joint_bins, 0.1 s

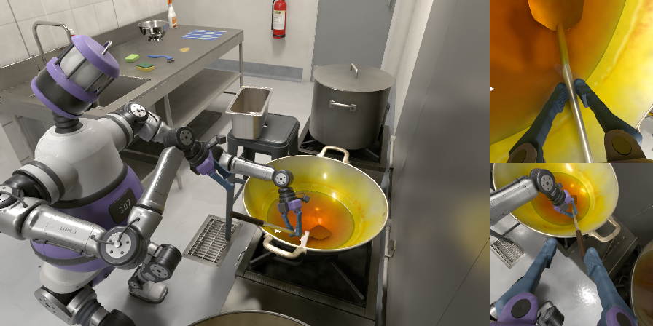R joints 78 -4 -63 95 -134 96 50, 486 132 532, 52 33 -79, 54 -84 0, 48. L joints 49 23 -29 49 69 -63 -116, 698 258 245, 41 -51 -75, 79 -21 58, 12. Torso joints 68. Camera 847 -606 1172, -31 76 -57, 93 37 -1

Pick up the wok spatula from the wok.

128 128 128 128 128 128 128 123 128 129 127 132 127 127 131 0 128
